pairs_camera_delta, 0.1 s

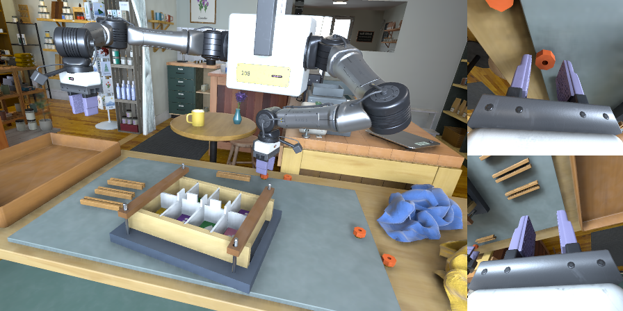R -415 -129 767, -5 92 39, -93 -19 33, 34. L 108 43 944, -6 92 39, -55 29 -78, 38. Base. Camera 454, 6 -92 -39

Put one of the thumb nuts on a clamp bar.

R: position x=+0 y=+0 z=+0 | L: position x=+0 y=+12 z=+6 rotation rx=+0.3 ry=+0.6 rz=-0.2 | base forward=+0 left=+0 turn_left=+0.0
